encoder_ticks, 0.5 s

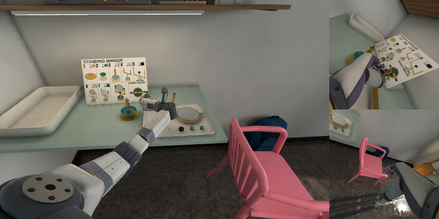R joints 80 73 -43 132 85 -95 46, 419 -269 304, 0 0 -100, 99 17 0, 96, tips 15 -12 123, 21 106 124, 4 106 125, -13 107 122, -28 104 102. L joints 41 23 -13 56 -55 -81 167, 674 590 109, 69 70 -18, 71 -70 0, 10, tips 14 -32 124, 22 -55 126, 5 -58 125, -12 -57 122, -28 -53 110. Torso joints 642. Base. Head 36 36. Camera 121 51 569, 65 47 -59, 59 -81 0
2963,2874,1554,3555,3018,969,2577,96,15,-12,123,21,106,124,4,106,125,-13,107,122,-28,104,102,2517,2308,1903,2682,1417,1131,3951,10,14,-32,124,22,-55,126,5,-58,125,-12,-57,122,-28,-53,110,642,0,0,2048,2458,2460

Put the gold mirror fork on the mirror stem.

2963,2873,1554,3556,3018,969,2577,96,15,-12,123,21,106,124,4,106,125,-13,107,122,-28,104,102,2485,2387,1960,2900,1474,1044,3779,0,17,-54,116,20,-43,121,5,-52,123,-12,-53,120,-28,-53,110,642,0,0,2048,2457,2460
